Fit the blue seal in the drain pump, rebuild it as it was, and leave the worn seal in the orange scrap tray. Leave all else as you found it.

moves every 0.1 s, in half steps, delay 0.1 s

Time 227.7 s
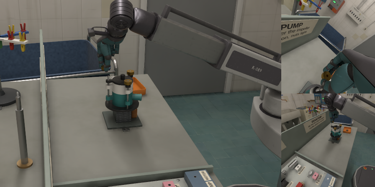C525 R477618555499600500465500594016t515532622i524562623m506564623r492529564l483532556e512578540

R511512478499508498500
R504514491t502515495i499493499m500492497
Rt501513496i499494499m500493498
hold
hold
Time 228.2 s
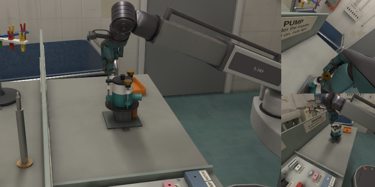C525 R480619550500600500470500595017t515531622i524562623m506564623r492529564l483532556e513578534

hold
hold
R497500504
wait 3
R498502501
R498506501
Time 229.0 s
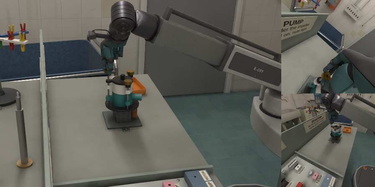C525 R480619550500600500470500595017t515531622i524562623m506564623r492529564l483532556e513578534

R498512501
R498514501
R499516503
R499516503t501510497i499496499m500495498r500500499
R499510503t500503499i500499500m500498499
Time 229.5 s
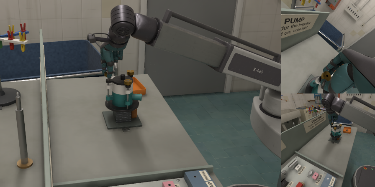C525 R480622550500600500470500595017t515531622i523562623m506564623r492529564l483532556e513580534

R498504501t500499500i500501500m500501500r499500500l500500499
R497502504r499500500l500500499
Ri500501500m500501500r500500499l500500501
R499500503t500500499i500501500m500502500r501500500l500500501
Rt500498499i500504500m500504500
Rt500495500i500507500m500505500r500500503l500499504
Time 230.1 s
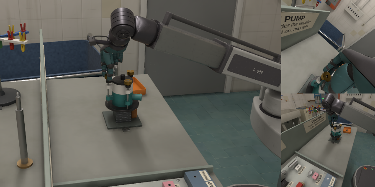C525 R480623550500600500470500595021t515528622i524564623m506566623r492529564l483531556e513582534

R498498501i500506500r499501506l500499507
Rt500498500l500499508
Ri500501500r499503506l500501508
R499500503m501500500r500502505
Rr500502504
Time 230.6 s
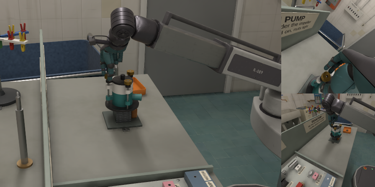C525 R480623550500600500470500595031t515524622i524570623m506571623r492530572l482530564e513581534

R496500500l500501502
R478502485r500500502l500501502
R469504473l500501502
R516502491l500501502
R568500520r500500501l500500502
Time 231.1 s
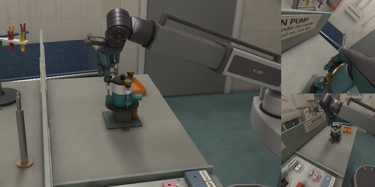C525 R476624547500600500470500595031t515525622i524570623m507571623r492532577l482532568e509582531

R557498542m499496499
R508500544m499496499
R448500517i500498500m500499500l500500501
R416500484
R440500462t504502500
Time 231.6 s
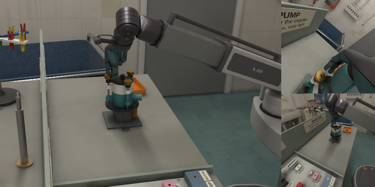C525 R481623553500600500470500595032t511523622i524570623m506570623r492532578l482532570e514582537

R492502461t504505500
R552500487
R584498520t500501500
R560498543m499497499
R508500544m499497499
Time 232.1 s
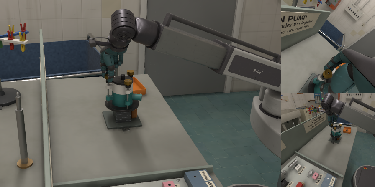C525 R483624549500600500470500595032t515525622i525573624m507573624r492532578l482532570e516582533

R448500517
R413500484
R439502463
R492502461t505505500
R552498487t501501500
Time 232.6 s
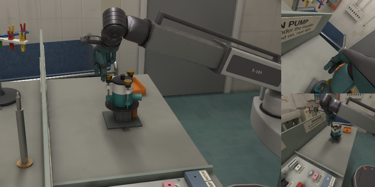C525 R473624549500600500470500595031t514524622i524570623m506570623r492532578l482532570e507582533

R582498521
R559500541
R507500542
R448500517
R414502485
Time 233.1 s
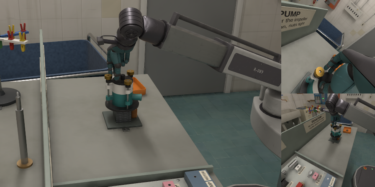C525 R484623553500600500470500595030t515525622i524570623m506570623r492532578l482532570e518582537

R440502462
R491502462t504505499
R552498487
R582498521
R559500541
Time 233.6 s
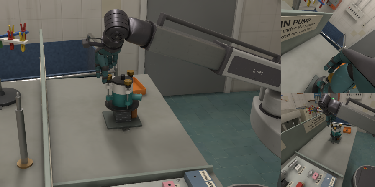C525 R478624547500600500470500595031t515525622i524570623m507573624r492532578l482532570e511582531

R507502542
R447500515
R414500485
R439500463
R492502461
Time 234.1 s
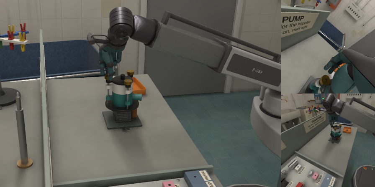C525 R476623551500600500469500595034t512521622i524570623m506570623r492532578l482532570e509582535

R551500486
R582498521
R559500541
R508500544
R448500517
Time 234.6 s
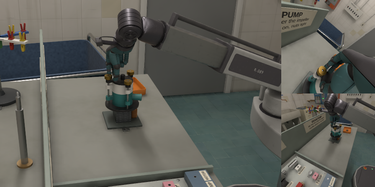C525 R485624551499600500470500595030t515525622i524571623m506570623r492532578l482532570e518582535

R414500485
R438502461
R490502460
R552498487
R584498520
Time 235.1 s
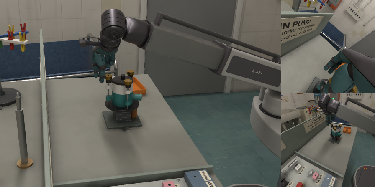C525 R474624547500600500470500595030t515525622i524570623m506570623r492532578l482532570e507582531

R559500541
R507502542
R446500518
R414500485
R440500462
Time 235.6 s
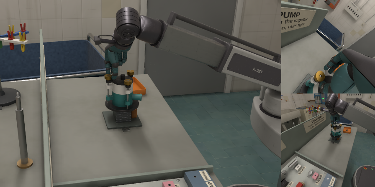C525 R481624553500600500470500595032t512523622i524570623m506570623r492532578l482532570e514582537

R492502461
R552500487
R581500519
R554500528
R508500523
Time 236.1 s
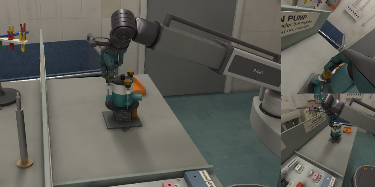C525 R482624549500600500470500595032t515525622i525573624m506572623r492532578l482532570e516582533

R487500514
hold
hold
hold
R503500514
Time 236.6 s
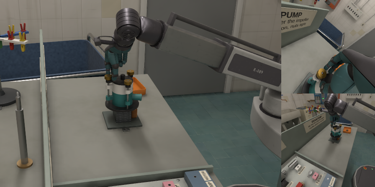C525 R483624551500600500470500595029t515525622i524570623m506570623r492532578l482532570e516582535

R499500523
R458500507
R420500480
R439500460t504502500
R492500461t504506500
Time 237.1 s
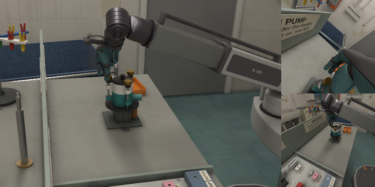C525 R474624550500600500470500595032t514523622i524570623m506570623r492532578l482532570e509582535

R552498487t501501500
R582500521
R559500541
R507500542
R445500516
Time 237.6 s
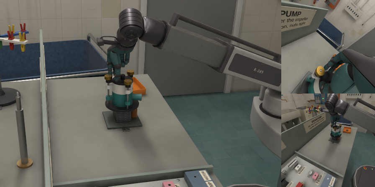C525 R485624552499600500470500595030t515525622i524571623m506570623r492532578l482532570e518582535

R414500485
R440500462
R492502461t503505500
R552500487
R582500521t500501500
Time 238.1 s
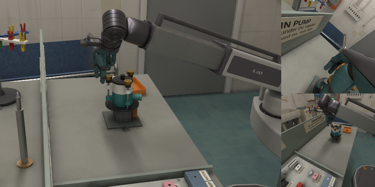C525 R476624546500600500470500595030t515525622i524570623m506570623r492532578l482532570e507582531

R559500541
R507500542
R448500517
R414500485
R440500462
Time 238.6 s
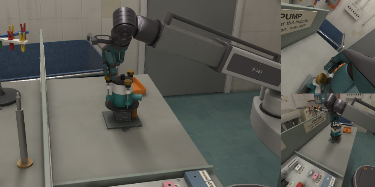C525 R479624552500600500469500595034t510520622i524570623m506570623r492532578l482532570e514582537

R491502462t505505499
R551500486t501501500
R582498521
R559500541
R508500544
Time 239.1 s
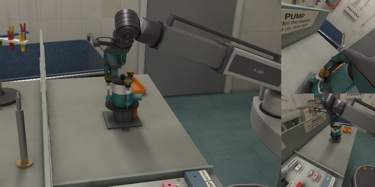C525 R484624550499600500470500595032t515525622i525573623m506571623r492532578l482532570e516582533

R448500517
R414500485
R438500461
R492502461t504505499
R552500487
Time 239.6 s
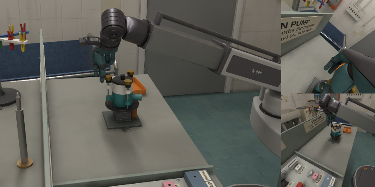C525 R473624548500600500470500595031t515524622i524570623m506570623r492532578l482532570e507582533

R582498521t500501500
R559500541
R507500542
R448500517
R414500485
